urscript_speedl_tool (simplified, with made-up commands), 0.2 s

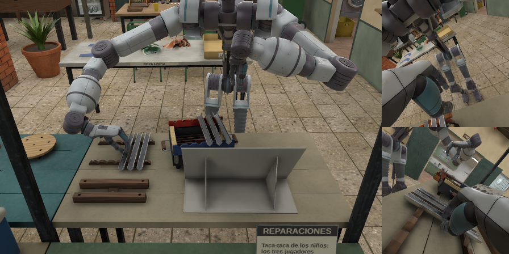R -335 864 1239, 41 91 -1, 91 -41 -2, 4, tips 22 49 153, 30 73 155, 6 74 154. L 206 605 1374, 2 100 0, 12 -1 -99, 35, tips 21 -30 153, 30 -86 155, 5 -86 155. Base. Camera 892, -1 52 86, 100 2 0

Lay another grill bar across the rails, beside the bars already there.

right: speedl(in_tool([0.000, 0.000, 0.000, 0.00, 0.00, 0.00]), a=5)
right: rq_move(255)
right: set_thumb([0.006, 0.049, -0.023])
right: set_index([-0.002, -0.037, -0.014])
right: set_middle([0.000, -0.019, -0.007])
left: speedl(in_tool([0.000, 0.000, 0.000, 0.00, 0.00, 0.00]), a=5)
left: rq_move(180)
left: set_thumb([0.000, 0.000, 0.000])
left: set_index([0.000, 0.000, 0.000])
left: set_middle([0.000, 0.000, 0.000])
set_base([0.000, 0.000, 0.00])
